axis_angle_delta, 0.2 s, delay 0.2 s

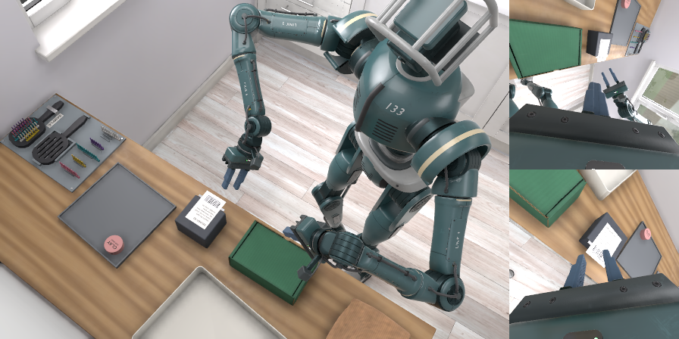R 502 -101 158, 56 26 -79, 83 -10 56, 32. L 455 164 303, 26 -67 -70, 27 -64 72, 0. Base. Camera 737 543 1380, -23 -46 -86, -90 44 0

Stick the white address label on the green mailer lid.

right position: -0.6 -2.5 -1.5; rotation: -0.16 -0.80 0.58 16.7
left position: 0.0 0.0 0.0
base: 0.0 0.0 0.0
